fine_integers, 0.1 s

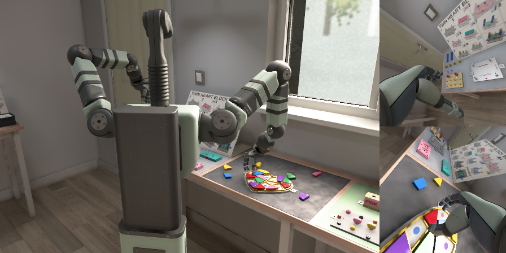R 353 -325 44, -1 2 -100, 91 42 0, 46, tips 12 10 104, 20 69 106, 5 69 105, -8 34 54. L 524 203 307, 0 0 -100, -100 0 0, 81, tips 13 10 103, 18 -89 104, 3 -89 105, -11 -90 102. Base. Camera -914 -262 661, 94 16 -31, 16 -99 -2
35273,-32458,4447,-16845,-26281,-185,4635,1221,989,10435,2039,6914,10558,511,6854,10501,-841,3370,5401,52390,20281,30745,22208,-22207,-21,8060,1260,1028,10332,1776,-8899,10427,337,-8948,10526,-1057,-9013,10209,0,0,0

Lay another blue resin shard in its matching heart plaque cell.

35378,-32513,4565,-16952,-26196,-186,4807,1221,789,10435,2039,7014,10558,511,7054,10501,-844,3361,5462,52417,20246,30732,22210,-22209,-10,8060,1260,1028,10332,1776,-8899,10427,337,-8948,10526,-1057,-9013,10209,-11,-7,-1
